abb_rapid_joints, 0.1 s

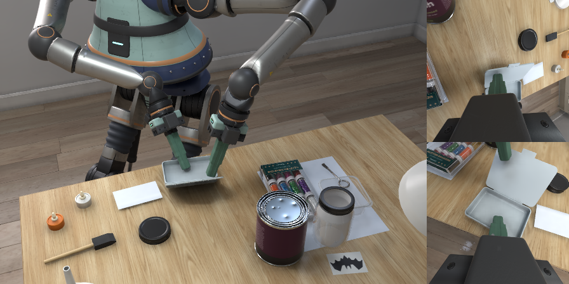R joints 74 -22 -113 82 -145 49 -111, 308 290 18, 33 59 -74, 88 -48 0, 0. L joints 19 101 -40 117 97 -46 55, 369 399 84, 30 -21 -93, 56 -75 35, 0. Torso joints 285. Camera 1160 797 851, -71 -35 -61, -44 90 -1
T_ROB_R: MoveAbsJ [73.6,-22.1,-112.8,81.6,-144.5,49.0,-110.9], vmax, fine, tool0;
T_ROB_R: g_MoveTo 0.0;
T_ROB_L: MoveAbsJ [18.8,101.1,-40.2,116.9,97.0,-45.9,55.3], vmax, fine, tool0;
T_ROB_L: g_MoveTo 0.0;
Set_torso [285.5];

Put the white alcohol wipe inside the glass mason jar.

T_ROB_R: MoveAbsJ [73.2,-22.4,-113.3,80.6,-143.8,48.5,-111.3], vmax, fine, tool0;
T_ROB_L: MoveAbsJ [18.6,101.1,-40.2,117.4,95.2,-45.3,56.9], vmax, fine, tool0;
